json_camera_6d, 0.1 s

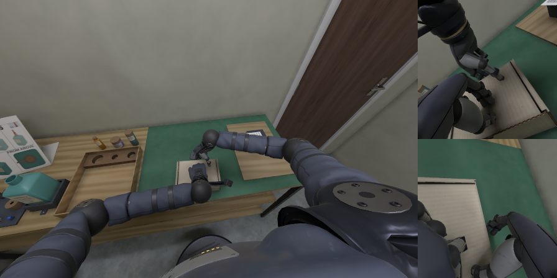R -26 120 749, 25 75 62, -71 -29 64, 67, tips 17 7 124, 24 89 125, 6 89 125, -10 40 66, -21 39 60. L -33 182 677, -2 52 86, 17 85 -51, 13, tips 14 -34 124, 23 -61 125, 6 -62 125, -10 -40 66, -21 -39 60. Base. Camera 727, 0 -65 -76
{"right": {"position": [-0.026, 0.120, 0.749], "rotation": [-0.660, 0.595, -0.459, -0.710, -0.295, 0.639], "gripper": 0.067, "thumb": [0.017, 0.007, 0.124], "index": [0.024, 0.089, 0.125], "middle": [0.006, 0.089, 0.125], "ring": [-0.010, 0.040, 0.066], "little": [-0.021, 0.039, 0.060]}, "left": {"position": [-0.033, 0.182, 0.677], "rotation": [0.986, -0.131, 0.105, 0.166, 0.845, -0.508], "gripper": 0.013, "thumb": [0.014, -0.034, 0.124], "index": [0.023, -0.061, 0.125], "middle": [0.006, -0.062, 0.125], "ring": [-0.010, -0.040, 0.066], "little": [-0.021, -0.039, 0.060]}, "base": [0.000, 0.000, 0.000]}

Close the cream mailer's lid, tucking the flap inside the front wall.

{"right": {"position": [-0.027, 0.119, 0.753], "rotation": [-0.666, 0.596, -0.449, -0.702, -0.297, 0.647], "gripper": 0.063, "thumb": [0.017, 0.011, 0.124], "index": [0.024, 0.089, 0.125], "middle": [0.006, 0.090, 0.125], "ring": [-0.010, 0.040, 0.066], "little": [-0.021, 0.039, 0.059]}, "left": {"position": [-0.035, 0.187, 0.686], "rotation": [0.985, -0.130, 0.110, 0.168, 0.844, -0.509], "gripper": 0.015, "thumb": [0.015, -0.032, 0.124], "index": [0.023, -0.061, 0.126], "middle": [0.006, -0.063, 0.125], "ring": [-0.010, -0.040, 0.066], "little": [-0.021, -0.039, 0.060]}, "base": [0.000, 0.000, 0.000]}
